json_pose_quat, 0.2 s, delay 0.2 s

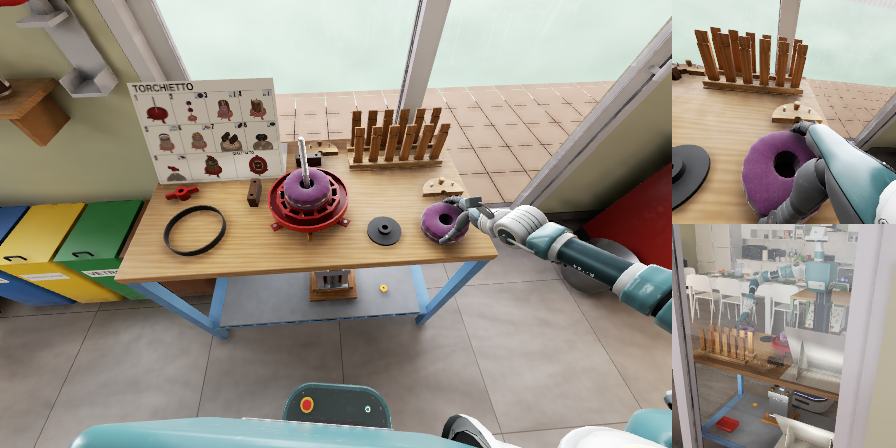R 573 -280 30, 10 46 -88, 97 -23 -1, 96, tips 15 -17 119, 21 121 114, 4 123 114, -13 119 115, -28 114 95. Base. Camera 126 -1 631, 58 4 -81, 6 -100 0
{"arm": {"position": [0.573, -0.280, 0.030], "rotation": [0.153, -0.760, -0.603, -0.187], "gripper": 0.096, "thumb": [0.015, -0.017, 0.119], "index": [0.021, 0.121, 0.114], "middle": [0.004, 0.123, 0.114], "ring": [-0.013, 0.119, 0.115], "little": [-0.028, 0.114, 0.095]}, "base": [0.000, 0.000, 0.000]}

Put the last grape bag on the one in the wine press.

{"arm": {"position": [0.575, -0.275, 0.079], "rotation": [0.154, -0.758, -0.605, -0.188], "thumb": [0.016, 0.014, 0.125], "index": [0.020, 0.104, 0.121], "middle": [0.004, 0.112, 0.117], "ring": [-0.012, 0.112, 0.117], "little": [-0.028, 0.114, 0.096]}}
